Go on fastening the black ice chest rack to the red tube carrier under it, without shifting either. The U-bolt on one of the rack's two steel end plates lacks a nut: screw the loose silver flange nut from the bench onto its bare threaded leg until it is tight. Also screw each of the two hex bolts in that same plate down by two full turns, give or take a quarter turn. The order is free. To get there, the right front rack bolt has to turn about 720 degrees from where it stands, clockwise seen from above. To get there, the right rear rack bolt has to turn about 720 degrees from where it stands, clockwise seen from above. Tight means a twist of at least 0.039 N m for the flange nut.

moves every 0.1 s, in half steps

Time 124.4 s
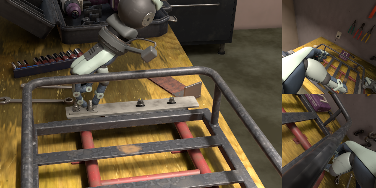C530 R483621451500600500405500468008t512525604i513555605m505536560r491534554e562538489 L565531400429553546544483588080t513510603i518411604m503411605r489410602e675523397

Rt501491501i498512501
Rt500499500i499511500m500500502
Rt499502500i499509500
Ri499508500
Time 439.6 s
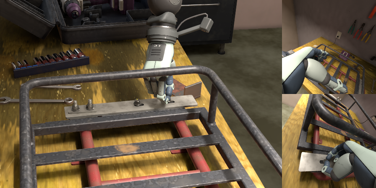C530 R522624460521598500460509409000t513531591i516546593m505537553r491536547e550525522 L565532400429553546544483588080t513510603i518411604m503411605r489410602e675523397

R500506504500518500500
R500506506500518500500t507524480r500501499
R500506506500518500500
R500506506500518498500
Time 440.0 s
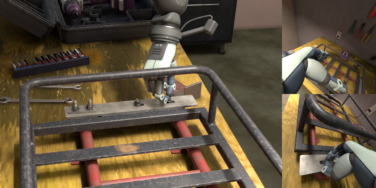C530 R521624460520598497449508414000t513531591i516546593m505537553r491536547e551524522 L565532400429553546544483588080t513510603i518411604m503411605r489410602e675523397

R500506504500520498500
R502506504502520500500
R502506504502514500500
hold
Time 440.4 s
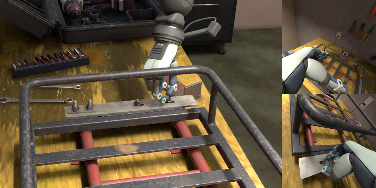C530 R521624460520598495440508420000t513531591i516546593m505537553r491536546e552522521 L565532400429553546544483588080t513510603i518411604m503411605r489410602e675523397

hold
hold
R502506504500510500500
R502506504500520500500
R502506504500528498500
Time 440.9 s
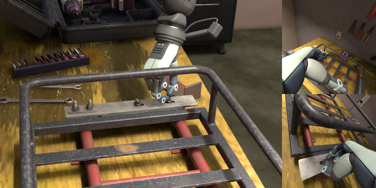C530 R521624460520598494436508423000t513531591i516546593m505537553r491536546e553522520 L565532400429553546544483588080t513510603i518411604m503411605r489410602e675523397

R502506504502532498500
R502506504502534500500
R502506504500538500500
R502506504500540498500
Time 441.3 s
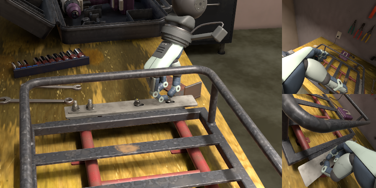C530 R521624460517598489418508444000t513531591i516546593m505537553r491536546e557520517 L565532400429553546544483588080t513510603i518411604m503411605r489410602e675523397

R502506504500540498500
R502506502500538500500
R502506502502538500500
R502506502502540498500
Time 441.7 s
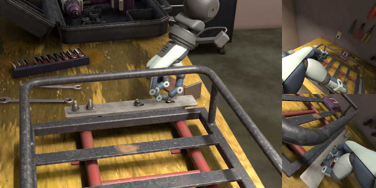C530 R521624460514598485406508466000t513530591i516546593m505537553r491536546e561519511 L565531400429553546544483588080t513510603i518411604m503411605r489410602e675523397

R502506502500540498500
R502506502500536500500
R502506502500530500500
R502506502500518498500
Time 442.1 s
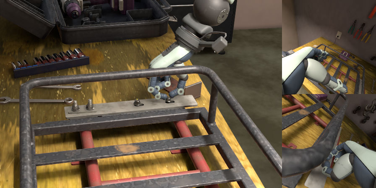C530 R521624460509598481400508495000t512530591i516546593m505537553r491536546e565519505 L565532400429553546544483588080t513510603i518411604m503411605r489410602e675523397

hold
hold
R500504502t507520486i504480485
R500502502t502508496i501492496
Rt499500500i500501500
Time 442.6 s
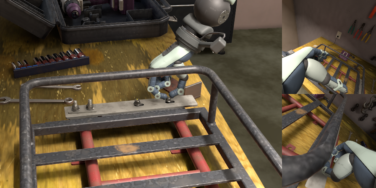C530 R521624460509598481400509497000t512530591i515546593m505537553r491536546e565519505 L565532400429553546544483588080t513510603i518411604m503411605r489410602e675523397

Rt500499500
Ri500502500
Rt500499500i500502500
Rt500496500i500504500
R502500504500498500500t501493500i499507500m500499503r500499502
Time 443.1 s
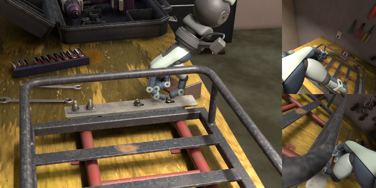C530 R521624460509598482400509497001t512529591i516548592m505537553r491536546e565519505 L565532400429553546544483588080t513510603i518411604m503411605r489410602e675523397

R500498502500488500500t502493500i499507500m500500505r500498505
R500498502498474500500t502497500i499505499m500499506r500498506
R500498502498456500500t502500500m500500505r500498505
R500498502500444500500m500500504r500499504
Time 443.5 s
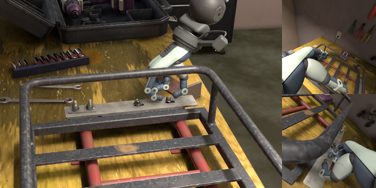C530 R521624460513598484403509478010t514523591i515555592m505536559r491534552e562519509 L565532400429553546544483588080t513510603i518411604m503411605r489410602e675523397

R498498502498436500500t501501500
R500498500498432500500t500501500i500499500r500500502
R500498500500432502500m500500501
R500498498500430502500
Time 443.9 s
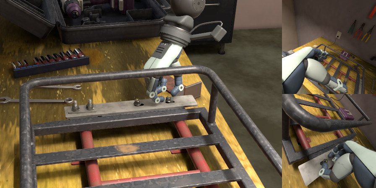C530 R521624460519598492425509434009t515524591i515555592m505537562r491533555e555521519 L565532400429553546544483588080t513510603i518411604m503411605r489410602e675523397

R502498498500430500500
R502500500500432500500
R502498500498438500500
R502498500498448500500
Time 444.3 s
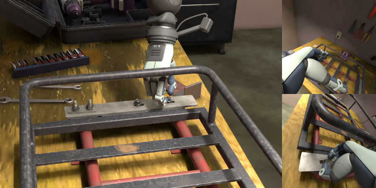C530 R522624460521598502467509406009t514524591i515555592m505536562r491533555e549526522 L565532400429553546544483588080t513510603i518411604m503411605r489410602e675523397

R502500500500460500500
R502500500500474500500
R502498500500488500500
R502498502500496500500
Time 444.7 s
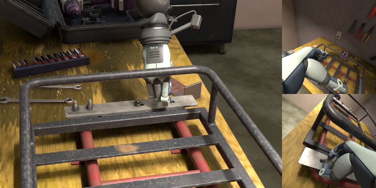C530 R521624459520598506488509401009t514524591i515555592m505536562r491533555e547529521 L565532400429553546544483588080t513510603i518411604m503411605r489410602e675523397

hold
hold
R502498502500494500500
R502498502500486500500
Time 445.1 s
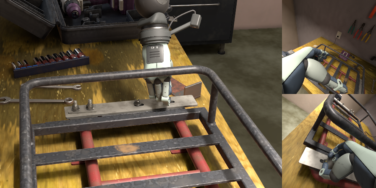C530 R522624460520598507489509401009t514524591i515555592m505536562r491533555e547529521 L565532400429553546544483588080t513510603i518411604m503411605r489410602e675523397

R502500500500482500500
R502500500500480500500
R502500502500482500500
R502498502500486500500
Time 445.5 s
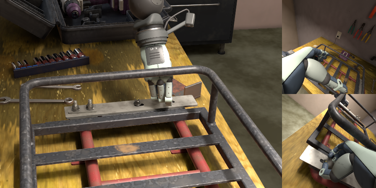C530 R522624459519598509503509400009t514524591i515555592m505536562r491533555e546531520 L565532400429553546544483588080t513510603i518411604m503411605r489410602e675523397

R502498502500492500500
hold
hold
R502500502t500503500i500497500
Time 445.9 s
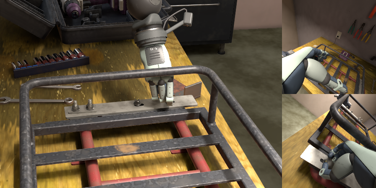C530 R522624459519598511508509401009t514524591i515555592m506536562r491533555e546531520 L565532400429553546544483588080t513510603i518411604m503411605r489410602e675523397

R500502504t500504500i500495500
Ri501495500
Rt500503500i501495500
Ri501495500
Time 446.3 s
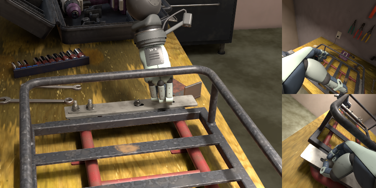C530 R522624460519598511508509401003t514528591i515549592m506536562r491533555e545532520 L565532400429553546544483588080t513510603i518411604m503411605r489410602e675523397

Rt500502500i500495500
Rt500503500i499500500
Rt500504500i500501500
Rt500500499i500498499
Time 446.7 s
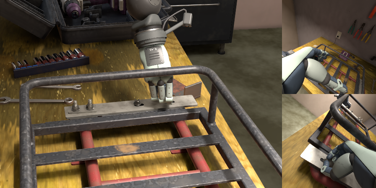C530 R522624460519598511508509401000t514530591i515548592m506537562r491533555e545532520 L565532400429553546544483588080t513510603i518411604m503411605r489410602e675523397

Rt500503497i501494497m500500499r500500499
R502500502498504500500
R502500502500510500500i501494497m500500498r500501498
R502498504500512500500t501505498i501494497
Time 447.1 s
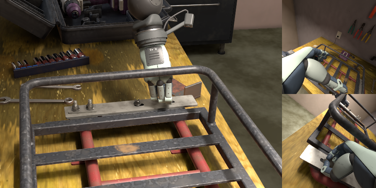C530 R522624460519598510505509400000t514530590i516546592m506536561r491534554e546531520 L565532400429553546544483588080t513510603i518411604m503411605r489410602e675523397

R502498504500510500500m500500498
Rt501506497i501493496r500500499
Rt501507497i501492496
Ri502491495m500500499r500500499
Rt502508496r500500499
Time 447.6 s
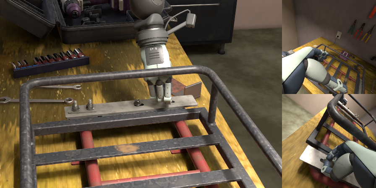C530 R522624460520598509500509400000t514530590i515546592m506537559r491534553e546530520 L565532400429553546544483588080t513510603i518411604m503411605r489410602e675523397

hold
Rt501509495i501490493m500500499r500500499
hold
Rt501510495i501488493
